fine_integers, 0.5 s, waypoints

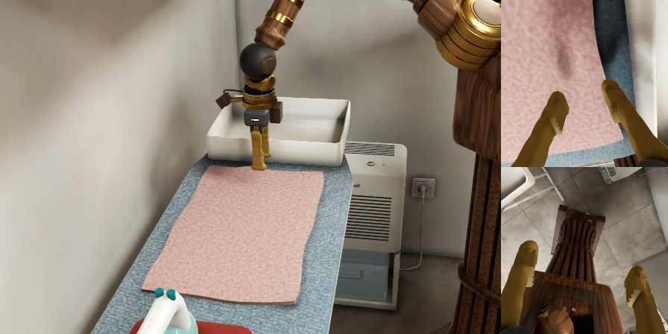R 365 15 1194, 0 0 -100, 0 -100 0, 100. L 321 513 914, 1 0 -100, 71 -71 0, 41. Camera -731 1180 1566, 75 -46 -48, -54 -84 -4
36459,1544,119350,31377,9,-28,10000,32091,51310,91359,-29016,-12028,-133,4114

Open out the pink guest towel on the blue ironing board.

36487,1558,119334,31392,12,-5,10000,31869,51318,87822,-29035,-12019,-5,4114
